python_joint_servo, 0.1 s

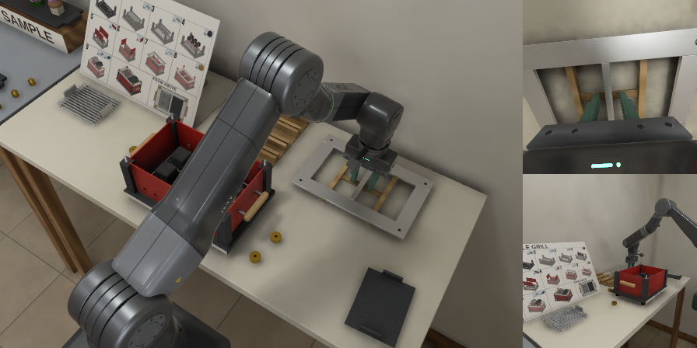R joints 8 64 60 0 56 -8, 681 -153 22, 0 0 -100, 0 100 0, 36. Torso joints 533. Base. Camera -95 -343 984, 53 33 -78, 55 -84 2
arm.servo_j([0.139, 1.110, 1.052, -0.003, 0.979, -0.139])
arm.gripper.move(0.036)
torso.move(0.533)
base.move(0.000, 0.000, 0.000)

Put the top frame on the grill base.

arm.servo_j([0.140, 1.109, 1.053, 0.000, 0.976, -0.142])
